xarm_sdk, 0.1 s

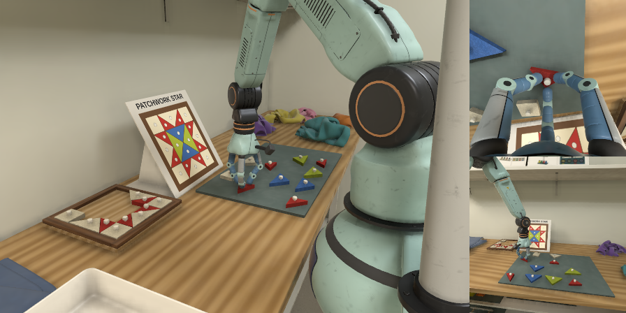R 368 -258 37, 0 0 -100, 68 73 0, 22, tips 0 -19 146, 17 10 146, -17 9 146. Base. Camera -2 550 419, 42 -85 -33, -90 -45 1
arm.set_servo_cartesian([368.2, -258.0, 36.9, -179.9, 0.0, 136.9])
arm.set_gripper_position(133)
arm.move_thumb(0.0, -18.7, 146.4)
arm.move_index(16.9, 9.8, 146.4)
arm.move_middle(-16.7, 9.2, 146.4)
base.move(0.0, 0.0, 0.0)

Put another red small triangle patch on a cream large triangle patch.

arm.set_servo_cartesian([368.0, -257.9, 37.1, -179.9, 0.0, 136.8])
arm.set_gripper_position(102)
arm.move_thumb(0.0, -14.7, 146.4)
arm.move_index(12.9, 7.7, 146.4)
arm.move_middle(-12.7, 7.1, 146.4)
